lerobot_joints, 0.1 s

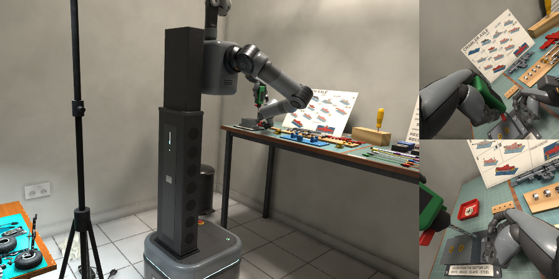R joints 38 49 -74 109 18 -30 134, 527 36 842, -5 86 -51, 89 -19 -41, 6, tips 17 30 108, 25 63 109, 6 43 75, -13 40 67. L joints 71 64 -63 114 -122 67 -119, 536 58 1003, 4 -5 -100, -98 18 -5, 35, tips 18 -18 123, 26 -70 124, 6 -69 125, -16 -87 121. Torso joints 660. Base. Camera -991 -1178 1135, 66 72 -21, 75 -66 5
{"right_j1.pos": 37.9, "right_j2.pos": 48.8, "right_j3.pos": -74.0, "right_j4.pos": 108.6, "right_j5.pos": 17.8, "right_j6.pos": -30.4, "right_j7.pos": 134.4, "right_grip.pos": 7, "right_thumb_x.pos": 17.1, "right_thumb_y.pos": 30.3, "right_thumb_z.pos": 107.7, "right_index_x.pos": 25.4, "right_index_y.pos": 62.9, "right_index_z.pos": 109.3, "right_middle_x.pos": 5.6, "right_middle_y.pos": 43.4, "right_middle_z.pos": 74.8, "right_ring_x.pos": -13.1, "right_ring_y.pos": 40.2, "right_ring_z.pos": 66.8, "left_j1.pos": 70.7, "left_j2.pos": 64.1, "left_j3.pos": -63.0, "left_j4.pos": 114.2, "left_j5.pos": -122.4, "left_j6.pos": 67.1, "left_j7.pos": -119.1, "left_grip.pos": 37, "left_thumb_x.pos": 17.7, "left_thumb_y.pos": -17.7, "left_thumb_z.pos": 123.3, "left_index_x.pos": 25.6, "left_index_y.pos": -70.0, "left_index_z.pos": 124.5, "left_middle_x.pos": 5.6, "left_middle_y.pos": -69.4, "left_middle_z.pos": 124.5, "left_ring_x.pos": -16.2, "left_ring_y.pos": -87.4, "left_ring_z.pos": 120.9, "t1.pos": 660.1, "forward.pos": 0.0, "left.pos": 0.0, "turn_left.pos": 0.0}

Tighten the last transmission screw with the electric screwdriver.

{"right_j1.pos": 37.8, "right_j2.pos": 48.8, "right_j3.pos": -74.0, "right_j4.pos": 108.6, "right_j5.pos": 17.8, "right_j6.pos": -30.3, "right_j7.pos": 134.4, "right_grip.pos": 7, "right_thumb_x.pos": 17.0, "right_thumb_y.pos": 30.4, "right_thumb_z.pos": 107.7, "right_index_x.pos": 25.7, "right_index_y.pos": 63.1, "right_index_z.pos": 109.3, "right_middle_x.pos": 5.6, "right_middle_y.pos": 43.4, "right_middle_z.pos": 74.9, "right_ring_x.pos": -13.2, "right_ring_y.pos": 40.2, "right_ring_z.pos": 66.7, "left_j1.pos": 69.5, "left_j2.pos": 63.7, "left_j3.pos": -63.9, "left_j4.pos": 114.2, "left_j5.pos": -124.3, "left_j6.pos": 65.9, "left_j7.pos": -118.3, "left_grip.pos": 21, "left_thumb_x.pos": 22.0, "left_thumb_y.pos": -55.1, "left_thumb_z.pos": 111.2, "left_index_x.pos": 23.7, "left_index_y.pos": -46.3, "left_index_z.pos": 116.3, "left_middle_x.pos": 5.6, "left_middle_y.pos": -55.0, "left_middle_z.pos": 119.2, "left_ring_x.pos": -16.2, "left_ring_y.pos": -87.1, "left_ring_z.pos": 120.9, "t1.pos": 660.3, "forward.pos": 0.0, "left.pos": 0.0, "turn_left.pos": 0.0}
